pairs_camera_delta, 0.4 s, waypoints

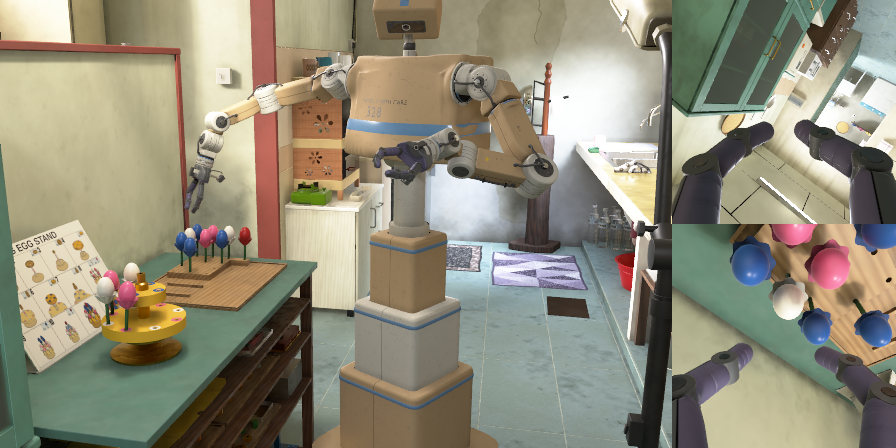R -498 -58 2350, -31 95 4, 51 20 -84, 50, tips 0 -33 146, 0 33 147. L 108 -123 1514, -66 30 -69, 69 62 -38, 16, tips 0 16 146, 0 -16 147. Base. Camera 691, -1 -97 -23

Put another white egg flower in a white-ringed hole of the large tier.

R: position x=-5 y=+94 z=+14 thumb thumb_x=+0 thumb_y=+0 thumb_z=+0 index index_x=+0 index_y=+0 index_z=+0 | L: position x=+0 y=+0 z=+0 thumb thumb_x=+0 thumb_y=+0 thumb_z=+0 index index_x=+0 index_y=+0 index_z=+0 | base forward=+0 left=+0 turn_left=+0.0
